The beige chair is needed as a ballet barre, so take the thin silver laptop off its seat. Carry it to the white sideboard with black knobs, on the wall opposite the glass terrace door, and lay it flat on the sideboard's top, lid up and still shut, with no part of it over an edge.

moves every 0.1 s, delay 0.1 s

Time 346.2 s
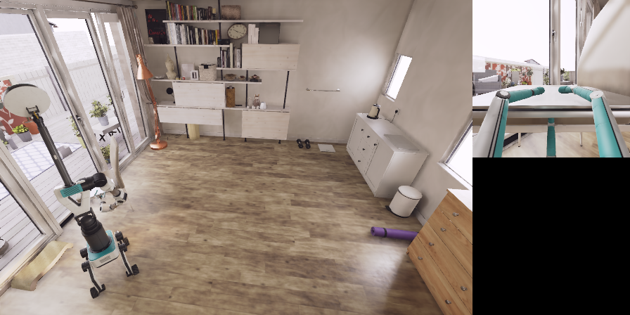C532 R089919729445481581567549556035t500478700i521512700m477513700e199878657

Rt500506500i495497500
Rt500506500i495497500
Rt500506500i495497500
Rt500506500i495497500
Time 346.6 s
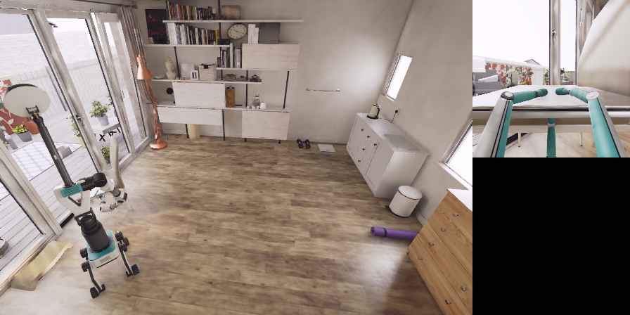C532 R089919729445481581567549556025t500486700i514508700m477514700e199878657

Rt500506500i495497500
Rt500506500i495497500
Rt500507499i495497499
Ri494497499
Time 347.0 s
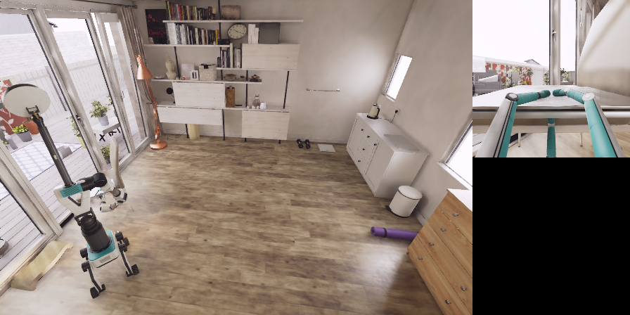C532 R089919728445481581567549556016t500492701i508504700m476514700e199878657

Rt500507497i492496497m508495498
Rt500517492i480489490m522487492
Rt500527487i469483482m534480486
Rt500529485i466481479m537478483
Ri467482480
Rt500528486
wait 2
R501497499504500503500
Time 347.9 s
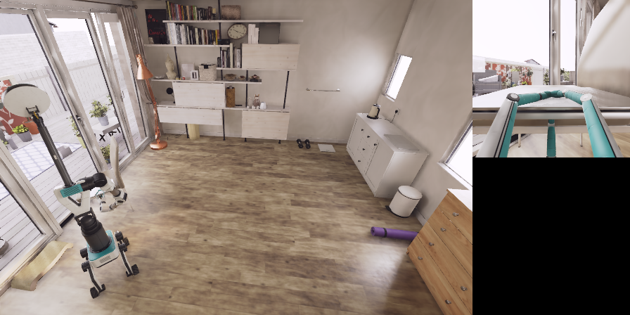C532 R089919729445481581567549556010t500496699i504502698m478513699e198878657

R500493498507500505500
R498484497509500506500
R496473496509500506500
R493461495508500505500t500526488
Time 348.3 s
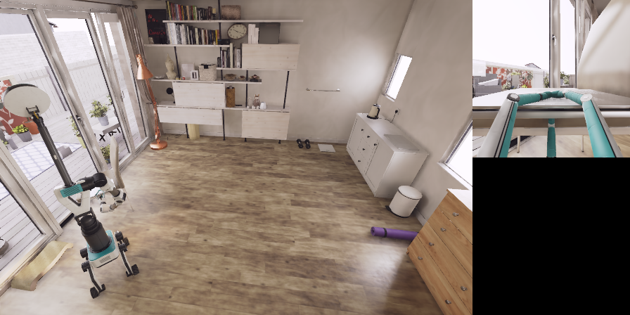C532 R089917728446474580565548559010t500498698i503504698m476515699e196878657

R492455495506500504500
R492446495505500504500
R492442495e514494511
R493437496
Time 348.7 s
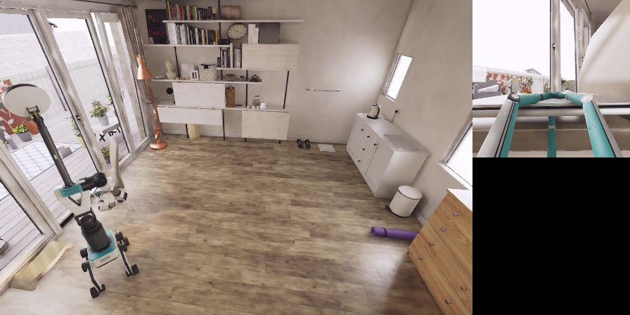C532 R087905727447470579563548561011t500499697i502505698m475516698e199877658

R494434497504499502500
R496431498504498502500
R497429499
R498427500503498502500
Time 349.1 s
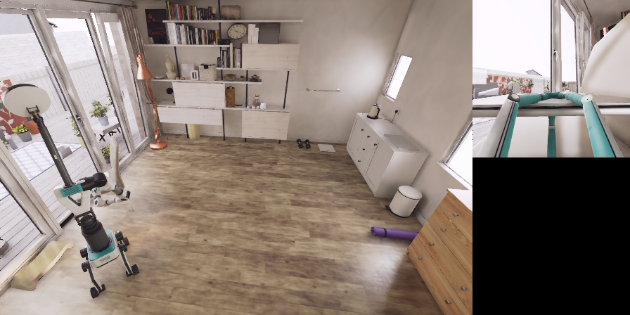C532 R085885726446469579563548562011t500499697i502505698m475516698e207875662

R498427500503498502500e512490513
R499427500e510489515
R499427500504498502500
R499427500
